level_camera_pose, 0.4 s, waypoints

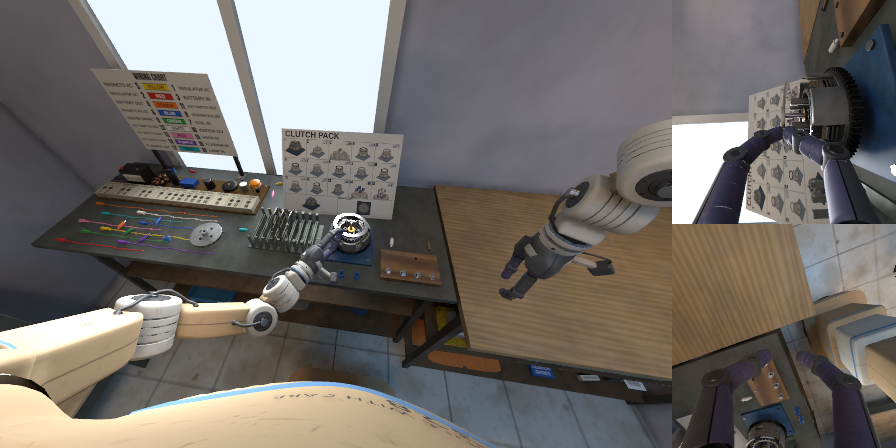R 367 449 219, 0 100 0, -51 0 -86, 27, tips 0 -22 146, 0 22 146. L 11 527 412, 62 0 79, -1 100 0, 0, tips 0 5 144, 0 -6 146. Base. Head 8 49. Camera 1441, 0 76 65, 100 0 0
R592612305500600500449500414027t500500500i500500500 L503632353562500579499600500000t500500500i500500500 B500500500 E500500

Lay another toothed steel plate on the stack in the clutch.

R592612305500600500449500414028t500501500 L503632353562500579500600500000t500474482i500540468 E499500
